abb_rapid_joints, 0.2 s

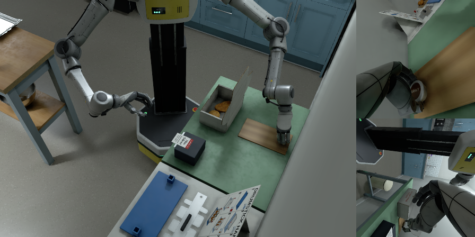R joints 36 51 -55 78 -46 70 6, 556 -137 168, 37 79 -50, -91 42 0, 42, tips 14 22 134, 25 80 135, 6 80 135, -11 80 131. L joints 26 58 -49 76 40 -29 12, 672 534 28, 10 27 -96, -94 34 0, 43, tips 13 -19 134, 25 -79 136, 7 -79 135, -11 -73 131. Torso joints 928. Base. Camera 1632 -50 1449, -62 4 -78, 8 100 -1
T_ROB_R: MoveAbsJ [35.7,50.7,-54.7,78.2,-45.7,69.8,6.4], vmax, fine, tool0;
T_ROB_R: g_MoveTo 41.6;
T_ROB_R: Set_thumb [13.9,22.0,134.3];
T_ROB_R: Set_index [24.8,79.8,135.1];
T_ROB_R: Set_middle [6.5,79.8,135.2];
T_ROB_R: Set_ring [-11.3,80.1,131.4];
T_ROB_L: MoveAbsJ [26.2,58.2,-49.3,75.5,40.3,-28.6,11.7], vmax, fine, tool0;
T_ROB_L: g_MoveTo 43.5;
T_ROB_L: Set_thumb [13.4,-19.1,133.7];
T_ROB_L: Set_index [24.8,-79.0,135.5];
T_ROB_L: Set_middle [6.7,-78.6,135.3];
T_ROB_L: Set_ring [-11.3,-72.8,131.1];
Set_torso [927.7];
Set_base [0.0,0.0,0.0];

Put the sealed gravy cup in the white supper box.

T_ROB_R: Set_thumb [13.6,21.4,134.1];
T_ROB_R: Set_index [24.7,79.1,135.3];
T_ROB_R: Set_middle [6.5,79.3,135.4];
T_ROB_R: Set_ring [-11.3,80.0,131.4];
T_ROB_L: MoveAbsJ [26.2,59.3,-48.9,77.4,40.4,-29.7,12.3], vmax, fine, tool0;
T_ROB_L: g_MoveTo 28.5;
T_ROB_L: Set_thumb [13.4,-30.9,132.7];
T_ROB_L: Set_index [23.9,-70.2,133.5];
T_ROB_L: Set_middle [6.7,-74.1,134.2];
T_ROB_L: Set_ring [-11.4,-72.7,131.1];
